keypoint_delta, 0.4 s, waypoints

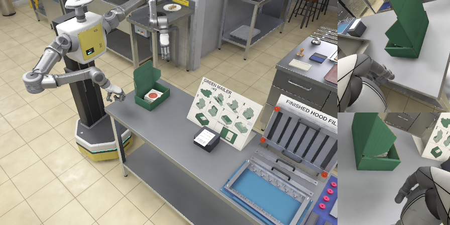R -347 1102 1295, -14 99 -3, 98 14 16, 29, tips 15 20 122, 17 82 124, 7 47 80, -11 43 71. L -50 1052 1810, -2 99 13, -16 -13 98, 104, tips 9 10 133, 25 -112 135, 6 -113 136, -11 -113 131. Base. Camera 1245, 0 68 73, 100 1 0

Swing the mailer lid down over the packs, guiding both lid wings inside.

R499500500505500501496499499t500500500m500500501r500500501 L499499500500501500500501500t500501500i500500500m500501499r500500500 B504542479
